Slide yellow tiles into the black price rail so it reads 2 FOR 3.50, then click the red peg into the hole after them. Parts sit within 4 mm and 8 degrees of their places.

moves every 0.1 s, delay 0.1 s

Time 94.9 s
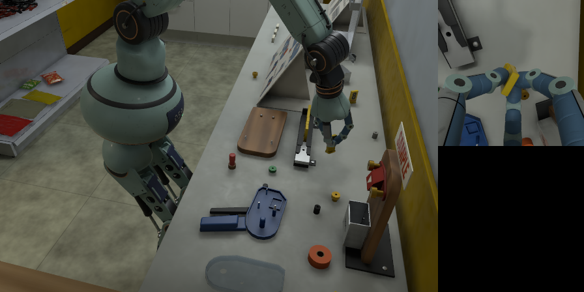C538 R573646445523597504559489420004t500489646i506507643m495507644e504531482

R481502512508467505500
R482503511511467504500
R483505511512469503500
R487513508511475501500
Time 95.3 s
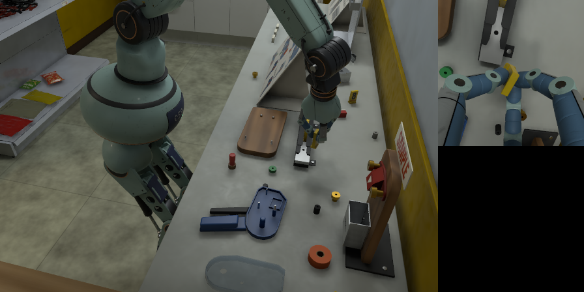C538 R563647452508596526593503463004t500489646i506507643m495507644e504534478

R491522506508483500500
R495524504504492500500
R498520501
R499511500
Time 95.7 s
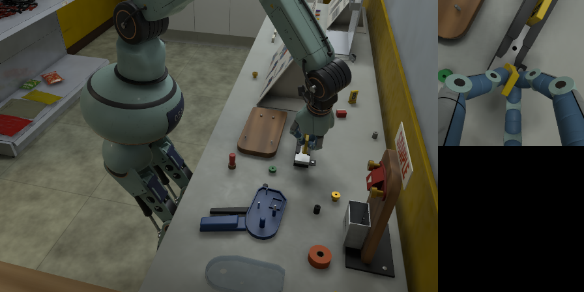C538 R561655454503594534597505478004t500489646i506507643m495507644e507540474

R500503500500500500500
R500500500
hold
R500501500
R500503502498500501500
R499506504497500501500
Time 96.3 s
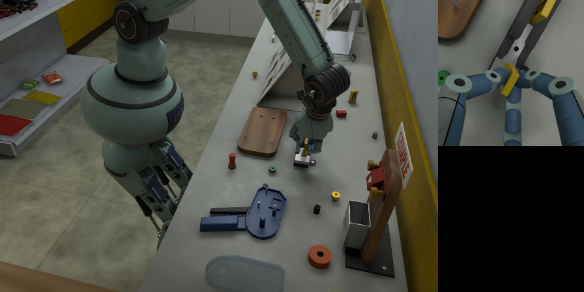C538 R561657454503594535597505478004t500489646i506507643m495507644e508541473

R500506505497501501500
R501504506
R502502508
R502501510
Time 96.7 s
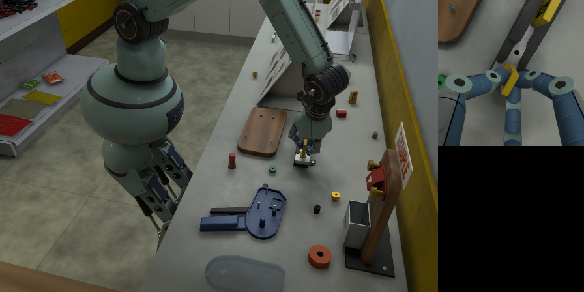C538 R561659456502595531597506477004t500489646i506507643m495507644e509541475

R503500511
R503500510
R502501508
R501501505
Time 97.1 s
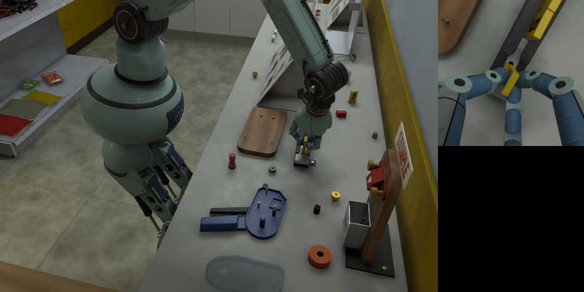C538 R562659460502595531597506477004t500489646i506507643m495507644e510540478

R501502503
R501502502
R501502504
R502501508
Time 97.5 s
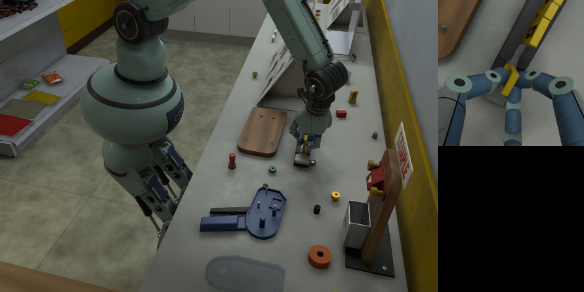C538 R562660462502595531597506477004t500489646i506507643m495507643e510540478

R503501513
R504500515
R503500514
R502500510
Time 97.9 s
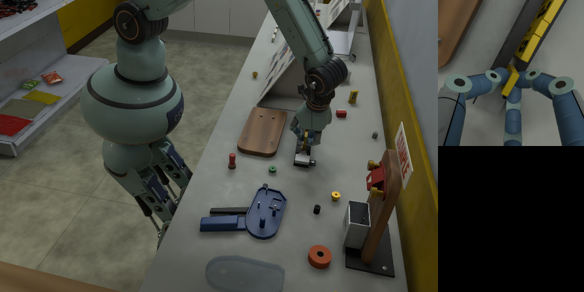C538 R563660466502595531597506477004t500489646i506507643m495507644e511539480

R501500505
hold
hold
Rt500515491i487489490m514489489
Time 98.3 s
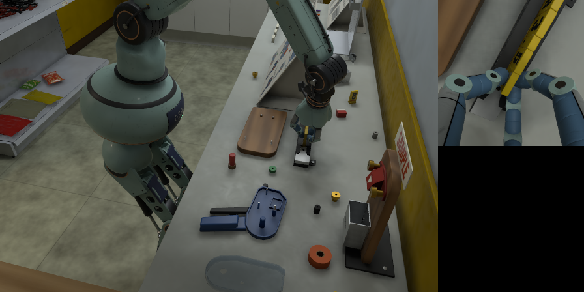C538 R564660469502595531597506477004t500489646i506507643m495507644e511539482

Rt500505497i495496497m505496497
R500499500t500499500i501501500m499500500
R500498499t500497500i503502500m497502500
R500492497t500496500i504503500m496502500
R499484495499500500500t500482500i516507502m484507502
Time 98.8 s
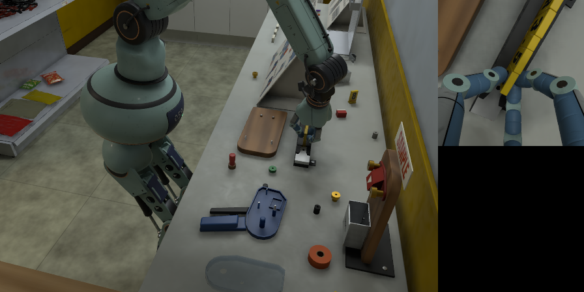C538 R564659469502595531597506477008t500486646i507508643m493508644e511538482

R495474491498502501500i516506503m483507502
R488469488496505501500t500488500i514505502m485506502
R473475487490511500500t500497500i508503501
R458485488484517499500
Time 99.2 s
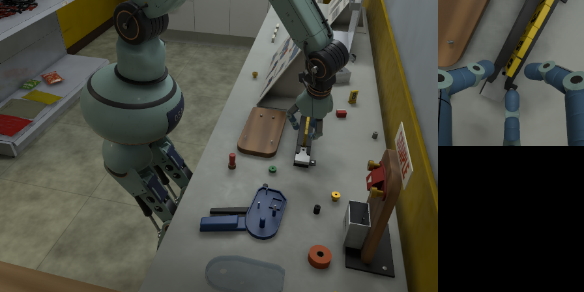C538 R561650465502596528596506474040t500469646i522514646m477515646e506532483

R450491488483521498500
R448493488484522499500
R449496488489522501500m499500500
R448498486494522502500
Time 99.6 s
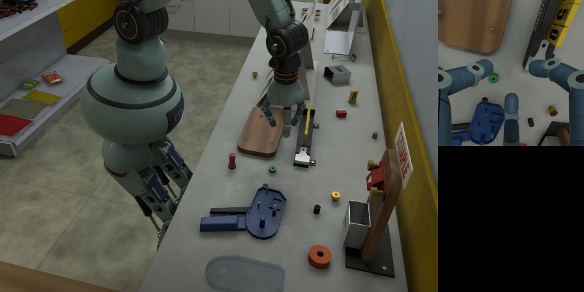C538 R542645459509600503585494447045t500469646i526516646m474516646e491517491

R448501485499522504500
R449503486502521506500
R457508488503518506500
R466513490503515505500
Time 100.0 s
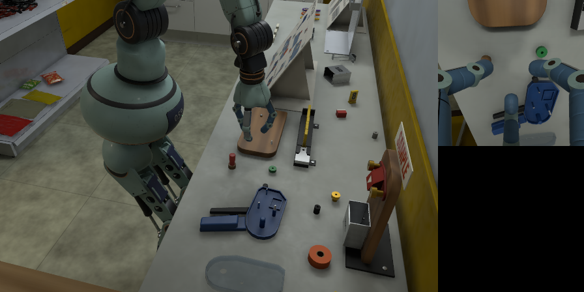C538 R519645453505600497564495423046t500469646i526516646m473516646e481512491

R480517494502509504500
R492517498
R499511500
R500504500
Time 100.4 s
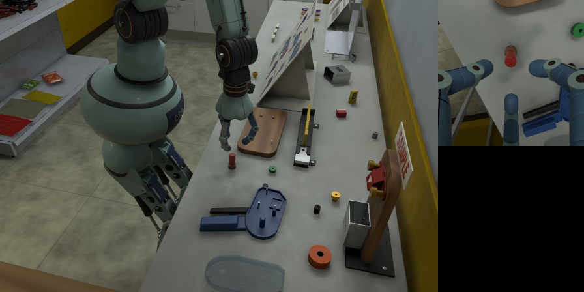C538 R509651450500600500552500415046t500469646i526516646m473516646e483514485

hold
hold
R500507500t500505500i497498500m504498500
R500514500
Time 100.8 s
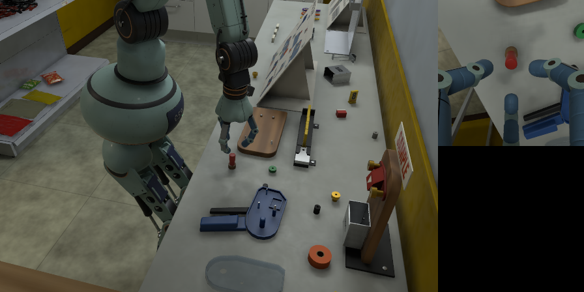C538 R509652450499600500552500415046t500469646i526516646m473516646e483515485

R500520500500500499500t500505500m503498500
R500522500t500505500i497498500m503497500
R500521500t500505500i497498500m503497500
R500516500t500505500m504498500
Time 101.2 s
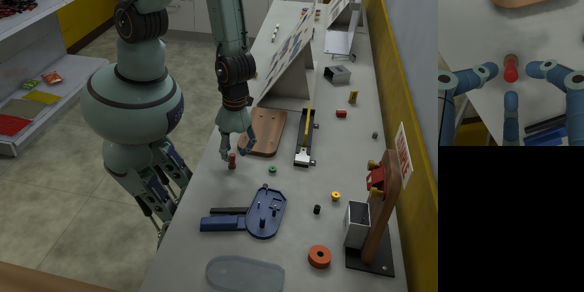C538 R509661450500600500552500415035t500476646i523514646m478513646e488519480

R500509500t500505500i497498500m504498500
R500503500t500505500i497498500m504498500
Rt500505500m504498500
Rt500505500i497498500m504498500
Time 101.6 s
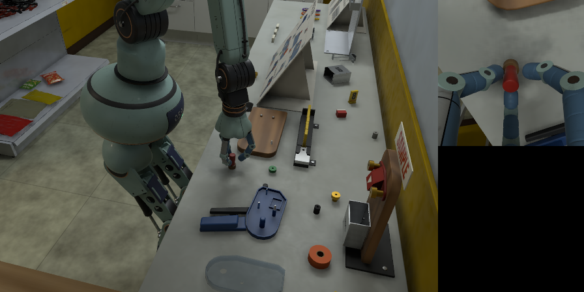C538 R509665450500600500552500415024t500483646i519511646m483510646e490522478

Rt500505500i497498500m504498500
Rt500505500i497498500m504498500
Rt500505500i497498500m504497500
Rt500499500i497498501m499500500
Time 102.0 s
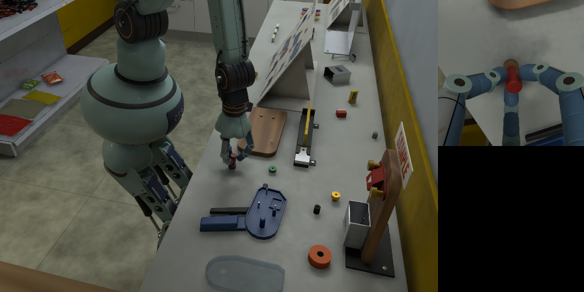C538 R509665450500600500552500415016t500488647i516509646m486509647e490522478

Ri497498501
Ri498499500m499500499
Rt500512495i489494493m513492493
Rt500518491i482490488m521488488
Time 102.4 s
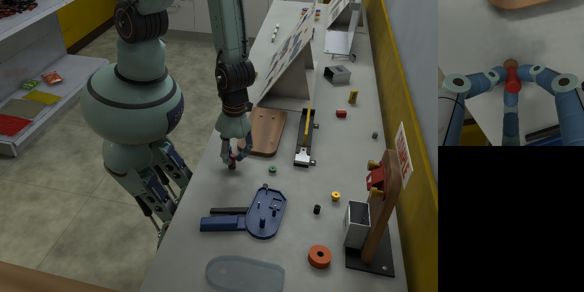C538 R509665450500600500552500415016t500486647i514508647m485509647e490522478

Rt500515493i485491490m519489490
Rt500516491i482489488m521488487
Rt500519490i479488486m524486485
R500499500
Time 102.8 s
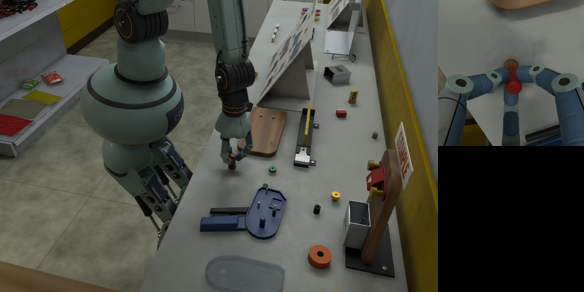C538 R509665450500600500552500415011t500489646i513507646m487508646e490522478

R500492500
R501484500
R502472500
R505464501
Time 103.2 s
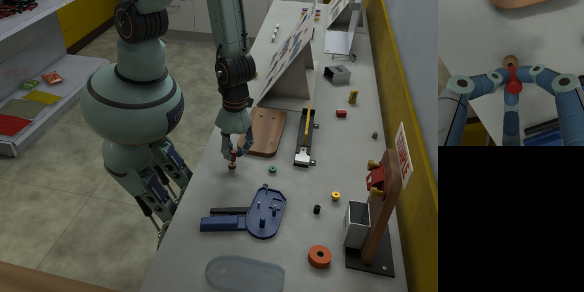C538 R510660450500600500552500415011t500490646i513507646m487508646e488520480

R518465503498498498500
R534473505497495496500t500520487i476487483m527484481
R546483506496493495500t500520488i476487484m526485482
R551492507497492496500t500519488i477488484m525485482
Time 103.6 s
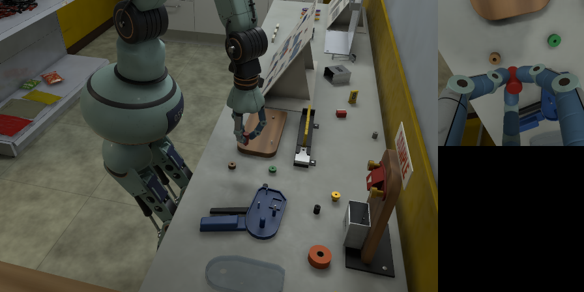C538 R520646452504600497556495417011t500490646i513508646m487508646e483513489

R554497507498492498500t500519489
R554500507500492500500t500521487i475486482m528483479
R554502507502492502500
R552505507503493504500t500518489i478488485m525486483
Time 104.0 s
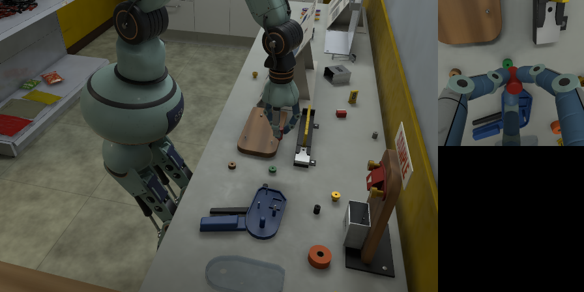C538 R546645455505600496567494426011t500490646i513508646m487508646e494519490

R543514506503494504500t500517490i479489486m524486484
R530522504503495503500
R516524501t500520488i476487484m527484481
R505521500t500519488m526485481
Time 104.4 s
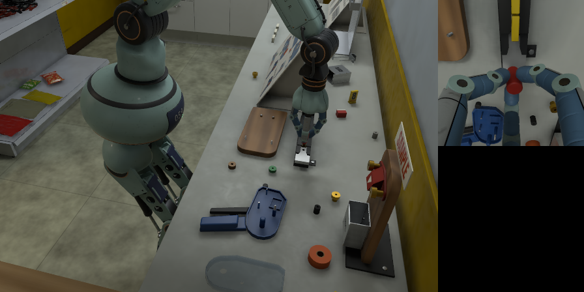C538 R560653457500600500572500430011t500490646i513508646m487508646e506530488

R500512500500500500500t500517489i479489486m524486483
hold
Rt500517490
R500500500
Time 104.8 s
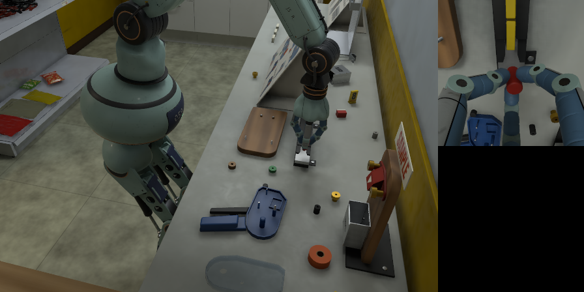C538 R560656457500600500572500430011t500490646i513508646m487508646e507532487

R500500501
R500501505498500499500
R501502510496499498500
R502503515495499498500
R502504517494500498500
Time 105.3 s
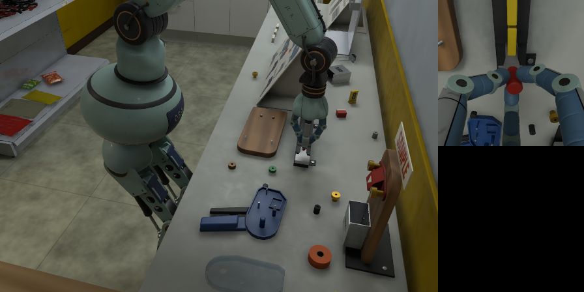C538 R560656459501600497572497431011t500490646i513508646m487508646e507531489

R501506513496500498500
R500507507498500499500
R500508502
R501508500
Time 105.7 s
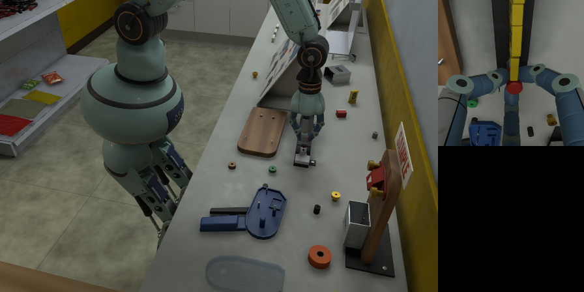C538 R561659464504600491572491431011t500490646i513508646m487508646e508530492

R500507500
R499507500t501519489i477489485m526486481
R500509500t501521488i474487483m529484479
R500510500500500500500t501523486i472486480m531483476
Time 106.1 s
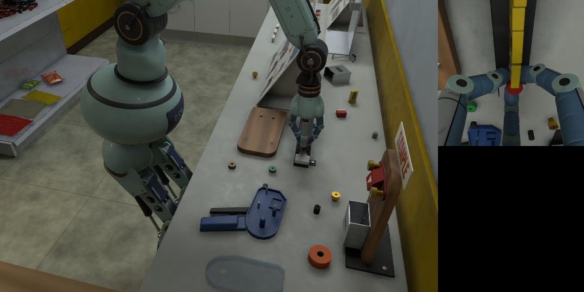C538 R561661464504599491572491431011t500490646i513508646m487508646e509531492

R500511500t501524484i470485478m532482474
R500511500t501524484
Ri471483477m531481476
hold
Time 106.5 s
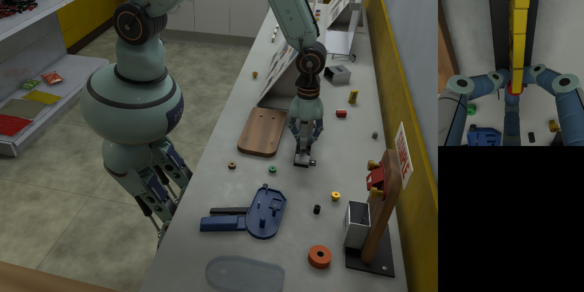C538 R561663464505599490572490431010t500491645i513508645m487509646e510532492

hold
R500506501
R500502501
R500500501
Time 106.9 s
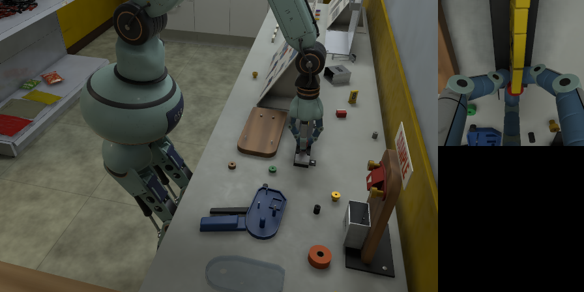C538 R561663464504599490572490431010t500491645i513508645m487509646e510532492

R500499501
hold
R501499500
hold
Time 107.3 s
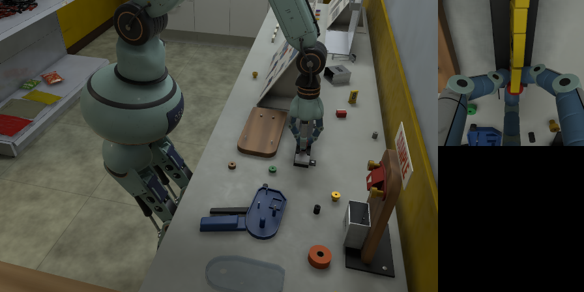C538 R561663464504599491572491431010t500491645i513508645m487509646e510532492

hold
Rt500519489i478487485m525485483
R500500501t500507497i492495496m509494496
Rt500499500i501500500m499500500
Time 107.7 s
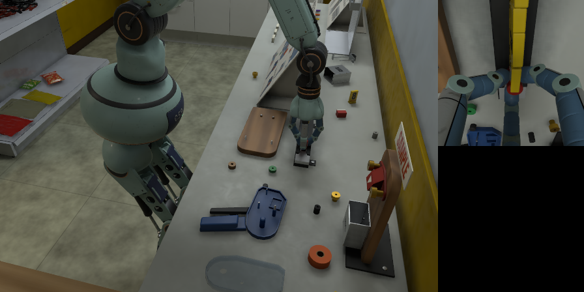C538 R561663464504599491572491431011t500491646i513508645m487509646e510532492

Rt500497500i502501500m498501500
Rt500495499i504502499m496502499
R500499500t500482499i515509500m486508499
R500492501t500472501i525514501m473515499
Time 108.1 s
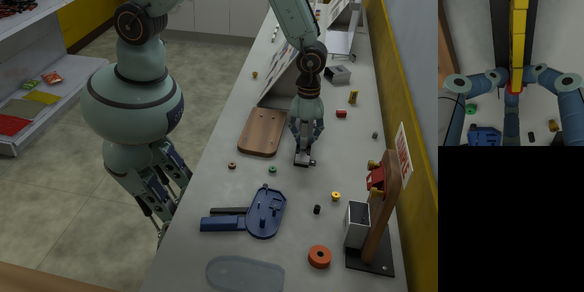C538 R561662465504599491572491431019t500486646i516510645m483511646e510532492

R499483501t500474501i519510501m480511500
R497472503500500499500m489505500
R494462504500500497500m499500500
R488457506499500494500i501501500
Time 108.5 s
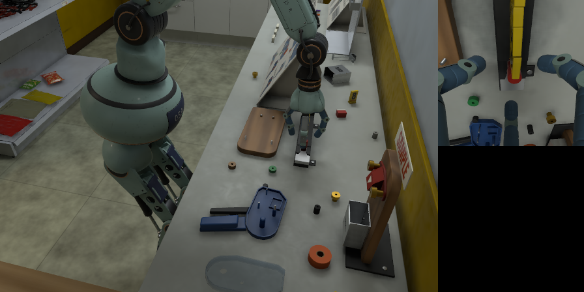C538 R561655465505599491572490431069t500459647i536521646m462522646e506527494

R482453507498500491500
R479455508498499489500
R480461507499499489500
R485471505499500492500
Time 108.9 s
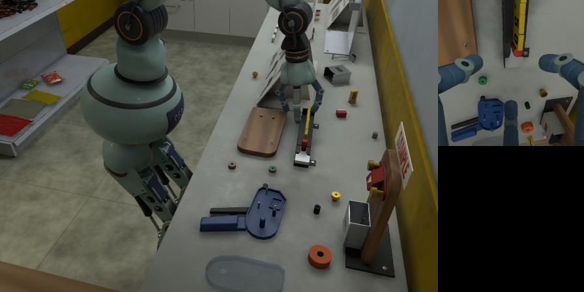C538 R553634468520597488570478432070t500457647i537521646m463521646e483510502

R491482503500500495500
R496491502
R499498500500500499500
hold
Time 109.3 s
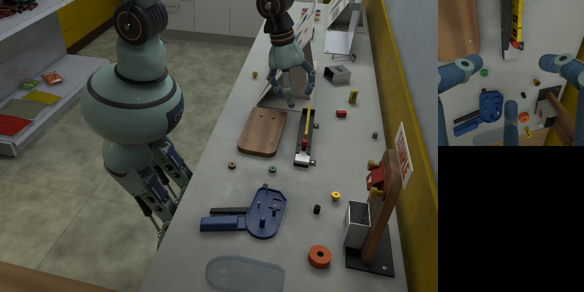C538 R550627470527596488569473433070t500457647i537521646m463521646e477507505

hold
R500500500
hold
hold
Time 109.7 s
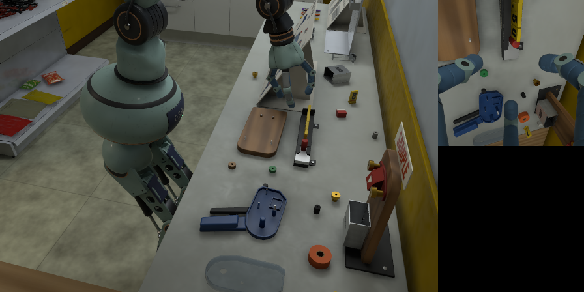C538 R550627470527596488568472433070t500457647i537521646m463521646e477507505

hold
hold
hold
hold
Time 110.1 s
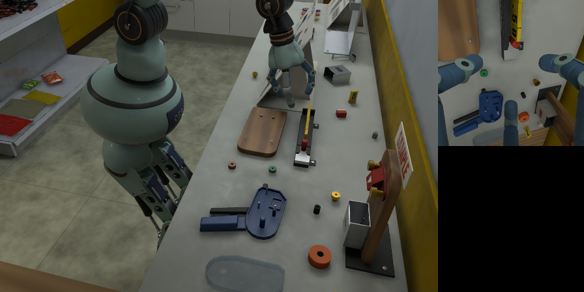C538 R550627470527596488568472433070t500457647i537521646m463521646e477507505

done
